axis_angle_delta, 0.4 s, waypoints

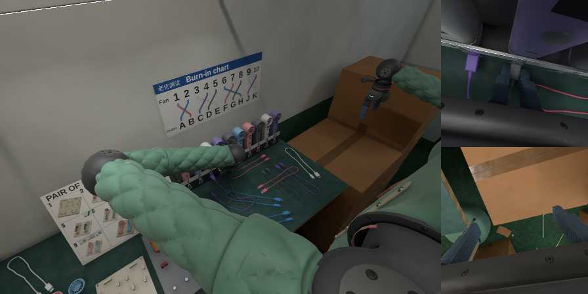R 461 -700 245, 0 0 -100, 0 -100 0, 110. L 739 -27 37, 46 0 -89, -1 -100 0, 15. Base. Camera 122 372 842, 64 -40 -66, -57 -82 -5

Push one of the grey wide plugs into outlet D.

right position: 0.2 0.0 -0.1; rotation: 0.58 0.82 0.03 0.1
left position: -0.1 0.0 -0.1; rotation: -0.08 -1.00 -0.05 0.7; gripper: 0.0
base: 0.0 0.0 0.0
